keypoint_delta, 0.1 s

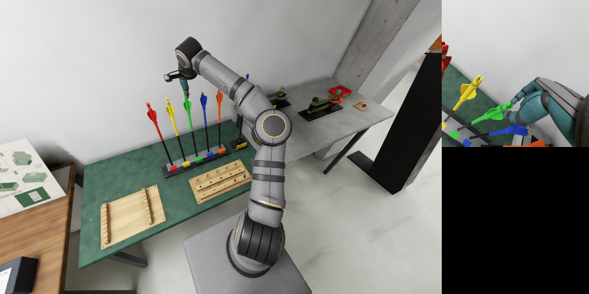R -141 376 606, 0 100 1, -37 -1 93, 9, tips 12 24 104, 13 54 105, 5 37 62. Base. Camera 825, 0 76 65, 100 0 0

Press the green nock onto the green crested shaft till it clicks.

R498500500496501506503501493t500505500i500496500m500500500 B500500500
